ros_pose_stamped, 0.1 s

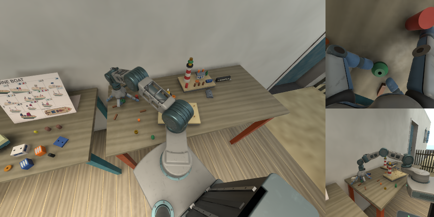R 693 38 -1, 0 0 -100, -81 58 0, 48, tips 0 -33 129, 124 0 138, 0 34 128, -124 0 138. Base. Head -35 54. Camera 0 121 754, 48 -34 -81, -58 -82 0
pose: {position: {x: 0.6927, y: 0.0380, z: -0.0014}, orientation: {x: -0.457, y: 0.889, z: 0.000, w: 0.001}}
gripper: {position: 0.0481}
thumb: {thumb_x: 0.0000, thumb_y: -0.0332, thumb_z: 0.1287}
index: {index_x: 0.1238, index_y: 0.0000, index_z: 0.1383}
middle: {middle_x: 0.0000, middle_y: 0.0339, middle_z: 0.1283}
ring: {ring_x: -0.1242, ring_y: 0.0000, ring_z: 0.1378}
base: {forward: 0.0000, left: 0.0000, turn_left: 0.000}
head: {pan: -0.616, tilt: 0.948}

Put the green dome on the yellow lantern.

pose: {position: {x: 0.6927, y: 0.0380, z: -0.0075}, orientation: {x: -0.457, y: 0.889, z: 0.000, w: 0.002}}
gripper: {position: 0.0485}
thumb: {thumb_x: 0.0000, thumb_y: -0.0338, thumb_z: 0.1295}
index: {index_x: 0.1236, index_y: 0.0000, index_z: 0.1375}
middle: {middle_x: 0.0000, middle_y: 0.0340, middle_z: 0.1282}
ring: {ring_x: -0.1245, ring_y: 0.0000, ring_z: 0.1376}
